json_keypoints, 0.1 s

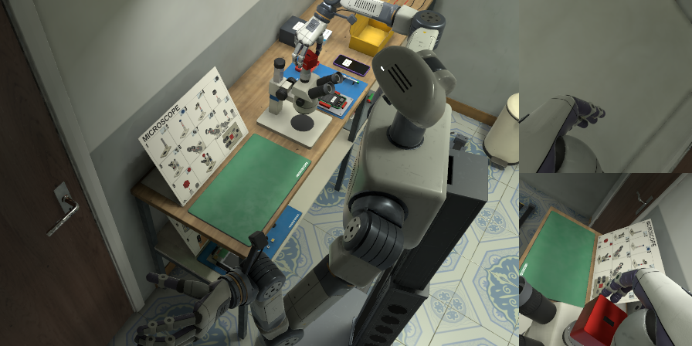R 357 -579 1136, 1 0 -100, 55 84 0, 77, tips 15 1 124, 24 92 125, 6 93 125, -10 40 66, -21 39 60. L 415 523 1480, 95 27 17, 32 -88 -35, 96, tips 15 12 123, 21 -106 124, 4 -106 125, -13 -107 122, -28 -104 102. Base. Camera 187 784 2241, 14 -59 -79, -96 -27 4
{"right": {"points": [355.9, -579.1, 1255.8, 330.2, -619.6, 1135.7, 383.1, -538.6, 1136.0], "thumb": [15.0, 0.8, 124.2], "index": [23.5, 92.3, 125.4], "middle": [6.1, 92.8, 125.2], "ring": [-10.0, 39.9, 65.8], "little": [-21.5, 39.2, 59.7]}, "left": {"points": [301.8, 490.3, 1459.1, 433.7, 471.4, 1460.0, 397.1, 573.9, 1500.1], "thumb": [15.0, 12.0, 123.1], "index": [21.1, -105.6, 124.2], "middle": [3.9, -106.2, 125.3], "ring": [-12.6, -106.9, 121.5], "little": [-28.2, -104.4, 102.2]}, "base": [0.0, 0.0, 0.000]}

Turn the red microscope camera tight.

{"right": {"points": [356.1, -578.4, 1255.7, 355.1, -626.9, 1135.8, 357.9, -530.2, 1135.7], "thumb": [15.1, 0.7, 124.2], "middle": [6.0, 92.6, 125.2], "ring": [-10.1, 40.0, 65.9], "little": [-20.9, 39.3, 59.2]}, "left": {"points": [302.0, 490.5, 1459.1, 433.9, 471.6, 1459.9, 397.4, 574.2, 1500.0]}}
